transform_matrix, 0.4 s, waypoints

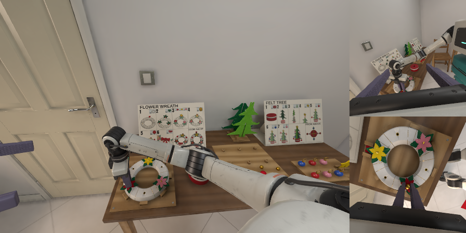R 536 -79 829, 0 0 -100, -94 35 0, 17. L 437 97 1164, 3 -96 -28, -100 -2 -3, 128. Base. Head -36 30. Camera 143 -53 1364, 70 -51 -50, -59 -81 0
right matrix: -0.354 -0.935 0.003 0.536 -0.935 0.354 0.005 -0.079 -0.005 -0.001 -1.000 0.829; gripper: 0.017
left matrix: -0.020 -0.999 0.026 0.437 -0.281 -0.020 -0.959 0.097 0.959 -0.026 -0.281 1.164; gripper: 0.128
base: 0.000 0.000 0.000
head: -0.627 0.525

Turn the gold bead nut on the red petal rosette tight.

right matrix: -0.348 -0.938 0.003 0.535 -0.938 0.348 0.005 -0.079 -0.005 -0.001 -1.000 0.828; gripper: 0.032
left matrix: -0.019 -0.999 0.026 0.437 -0.281 -0.020 -0.959 0.098 0.959 -0.026 -0.281 1.165
head: -0.625 0.526
